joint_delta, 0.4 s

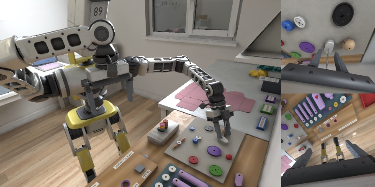R joints 129 17 -98 84 -53 98 -113, 402 -36 1106, 0 0 -100, 0 -100 0, 110. L joints 68 76 -75 94 -100 58 9, 504 426 829, 43 -7 -90, 17 99 0, 41. Torso joints 326. Base. Camera 847 -198 1369, -77 45 -45, 53 85 -6

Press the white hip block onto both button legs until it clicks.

L475492490492484466512500 B500500500
